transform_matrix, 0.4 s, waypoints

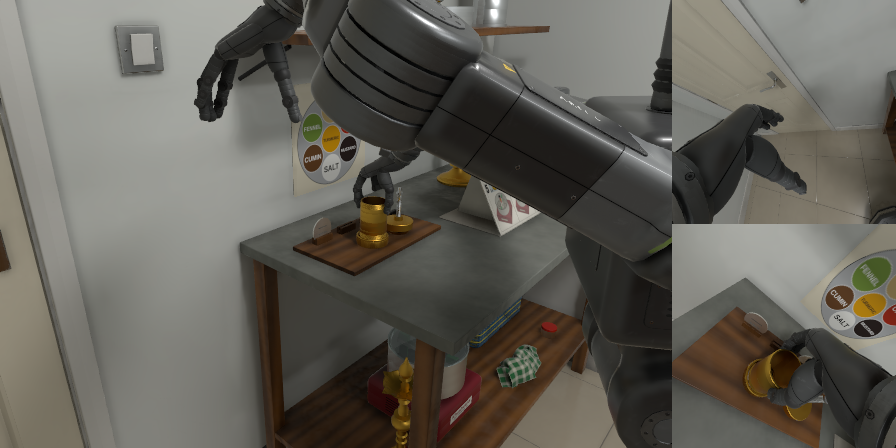R 443 -441 111, 0 0 -100, 90 -43 0, 59, tips 15 11 124, 24 84 125, 6 85 125, -10 42 56, -22 41 51. L 532 31 410, 0 0 -100, -100 0 0, 96, tips 15 12 123, 21 -106 124, 4 -106 125, -13 -107 122, -28 -104 102. Base. Camera 251 674 530, 23 -89 -38, -97 -25 0
right matrix: 0.434 0.901 0.003 0.443 0.901 -0.434 0.000 -0.441 0.001 0.003 -1.000 0.111; gripper: 0.059; thumb: 0.015 0.011 0.124; index: 0.024 0.084 0.125; middle: 0.006 0.085 0.125; ring: -0.010 0.042 0.056; little: -0.022 0.041 0.051
left matrix: 0.002 -1.000 -0.001 0.532 -1.000 -0.002 0.001 0.031 -0.001 0.001 -1.000 0.410; gripper: 0.096; thumb: 0.015 0.012 0.123; index: 0.021 -0.106 0.124; middle: 0.004 -0.106 0.125; ring: -0.013 -0.107 0.122; little: -0.028 -0.104 0.102
base: 0.000 0.000 0.000

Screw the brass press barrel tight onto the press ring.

right matrix: 0.435 0.900 0.001 0.443 0.900 -0.435 0.000 -0.442 0.000 0.001 -1.000 0.102; gripper: 0.045; thumb: 0.017 0.035 0.120; index: 0.023 0.072 0.125; middle: 0.006 0.073 0.123; ring: -0.010 0.042 0.057; little: -0.021 0.041 0.052
left matrix: 0.001 -1.000 -0.002 0.532 -1.000 -0.001 0.001 0.032 -0.001 0.002 -1.000 0.410
